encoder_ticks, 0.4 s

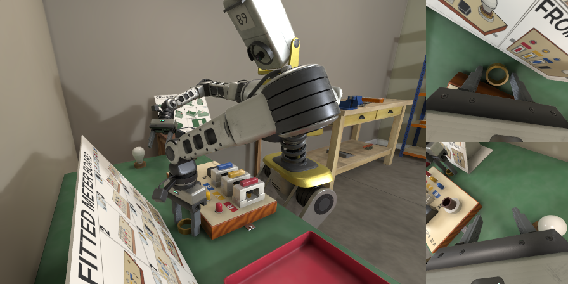R joints 103 71 -116 112 -62 36 -41, 456 -196 918, 32 65 -69, 89 -45 0, 66. L joints 102 45 -124 110 -90 64 93, 407 203 813, 0 0 -100, 52 -86 0, 61. Torso joints 360. Base. Camera 462 669 1183, -26 -92 -29, -96 28 -2
3224,2854,729,3324,1346,2455,1585,66,3211,2563,642,3297,1024,2775,3108,61,360,0,0,2048

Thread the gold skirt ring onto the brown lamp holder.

3224,2853,729,3324,1346,2455,1585,66,3211,2562,642,3297,1024,2775,3109,36,359,0,0,2048
